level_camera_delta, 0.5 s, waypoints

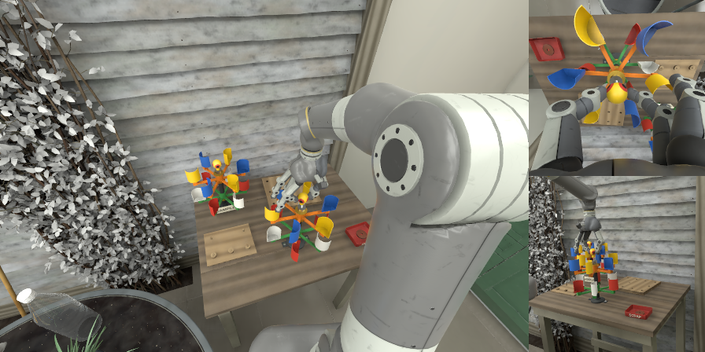R 131 554 503, 0 100 0, -97 0 -22, 30, tips 0 -28 175, 30 95 176, 0 25 177, -30 94 176. Base. Camera 841, 0 68 74, 100 0 0

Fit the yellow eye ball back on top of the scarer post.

R500504499500500500485t500524491i500500500m500466486r500500500
